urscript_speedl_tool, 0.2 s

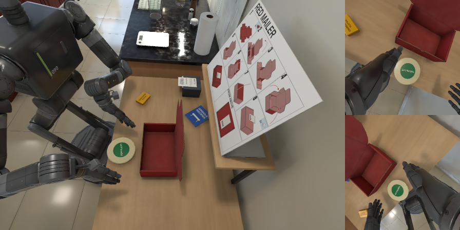R -196 675 248, 22 53 82, 31 76 -57, 29, tips 55 104 74, 27 144 97, 4 153 102, -18 145 98, -39 120 88. L -207 730 391, -5 63 -77, -60 -64 -48, 30, tips 56 -104 74, 27 -145 95, 4 -153 102, -18 -145 98, -40 -122 85. Base. Camera 1647, 6 82 56, 100 -7 0

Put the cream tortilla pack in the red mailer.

speedl(in_tool([-0.046, -0.005, 0.208, 0.00, 0.00, 0.00]), a=5) # right
rq_move(175) # right
set_thumb([0.000, 0.000, 0.000]) # right
set_index([0.000, 0.000, 0.000]) # right
set_middle([0.000, 0.000, 0.000]) # right
set_ring([0.000, 0.000, 0.000]) # right
set_little([0.000, 0.000, 0.000]) # right
speedl(in_tool([0.032, 0.009, 0.018, 0.02, 0.46, -0.54]), a=5) # left
rq_move(175) # left
set_thumb([0.000, 0.000, 0.000]) # left
set_index([0.000, 0.000, 0.000]) # left
set_middle([0.000, 0.000, 0.000]) # left
set_ring([0.000, 0.000, 0.000]) # left
set_little([0.000, 0.000, 0.000]) # left
set_base([0.000, 0.000, 0.00])
